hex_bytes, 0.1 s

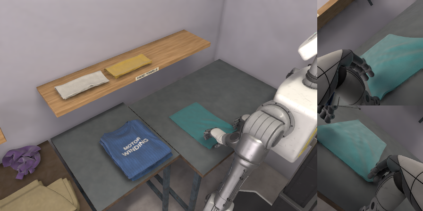R 502 1109 987, -3 100 2, -69 -3 72, 67, tips 12 11 134, 25 95 135, 7 94 135, -11 92 131. L 307 1082 889, -14 97 22, 53 26 -81, 46, tips 14 -20 134, 25 -82 135, 6 -82 135, -11 -83 131. Base. Camera 1139, 0 67 74, 100 0 0

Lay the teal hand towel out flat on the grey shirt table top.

8007EE80880C8028003317FD7D67FA8028387FA7FD8387FA8008328008008008008008008008FB800800800800800800800800800800800800800800800
